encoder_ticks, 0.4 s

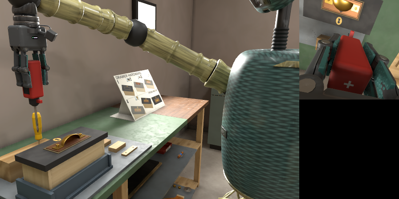R joints 117 10 84 70 114 98 -93, 800 114 1153, 1 -1 -100, 45 89 0, 42. Torso joints 524. Base. Camera 449 764 1257, 2 -97 -24, -100 -2 1
3376,2167,3007,2849,3347,3163,988,42,524,0,0,2048

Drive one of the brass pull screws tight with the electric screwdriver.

3390,2170,3021,2945,3372,3141,1083,30,524,0,0,2048
